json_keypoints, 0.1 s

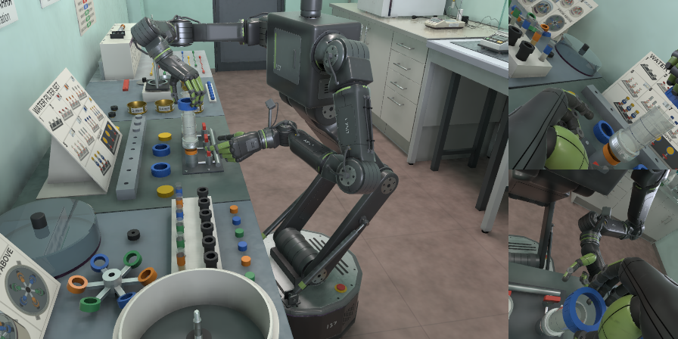R 411 -40 1002, 0 0 -100, -77 64 0, 52, tips 14 12 124, 21 80 126, 4 78 125, -12 72 121, -27 82 109. L 354 26 879, 62 -75 -22, -77 -64 0, 45, tips 15 -6 125, 15 -88 125, 6 -43 75, -10 -40 66, -21 -39 60. Base. Camera 747 1131 1409, -38 -80 -47, -90 43 1
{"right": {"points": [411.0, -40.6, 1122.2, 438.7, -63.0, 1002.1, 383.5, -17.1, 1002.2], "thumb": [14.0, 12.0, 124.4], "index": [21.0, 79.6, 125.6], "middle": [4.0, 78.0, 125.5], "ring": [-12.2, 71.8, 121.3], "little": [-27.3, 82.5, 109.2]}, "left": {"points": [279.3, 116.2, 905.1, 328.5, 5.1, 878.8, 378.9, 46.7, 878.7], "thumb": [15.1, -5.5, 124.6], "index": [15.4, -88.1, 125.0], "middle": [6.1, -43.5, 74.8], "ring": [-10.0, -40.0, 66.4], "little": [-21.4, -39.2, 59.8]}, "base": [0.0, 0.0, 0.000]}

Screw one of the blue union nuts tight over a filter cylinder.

{"right": {"points": [409.7, -39.5, 1122.2, 437.4, -48.1, 1002.3, 382.6, -31.9, 1002.1], "thumb": [14.9, 34.1, 121.3], "index": [20.3, 65.7, 123.6], "middle": [3.8, 69.5, 123.7]}, "left": {"points": [279.4, 116.3, 905.3, 328.5, 5.0, 879.0, 379.1, 46.7, 878.9], "thumb": [15.2, -5.2, 124.6], "middle": [6.1, -43.6, 74.2], "ring": [-10.0, -40.0, 66.5], "little": [-21.1, -39.2, 59.9]}, "base": [-0.2, -0.1, 0.000]}
